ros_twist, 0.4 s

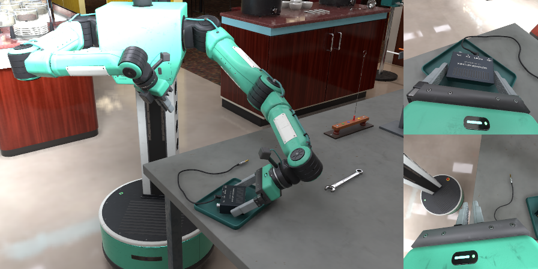R 467 160 980, -44 37 -82, 58 81 5, 12. L 731 392 822, -3 -81 -58, -100 3 0, 110. Camera 1692 390 1468, -90 -9 -43, -10 100 -1

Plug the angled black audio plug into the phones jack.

right_twist: {linear: {x: -0.001, y: 0.000, z: 0.000}, angular: {x: 0.00, y: 0.00, z: 0.00}}
right_gripper: {position: 0.012}
left_twist: {linear: {x: -0.001, y: 0.012, z: 0.051}, angular: {x: 0.00, y: 0.00, z: 0.00}}
left_gripper: {position: 0.110}
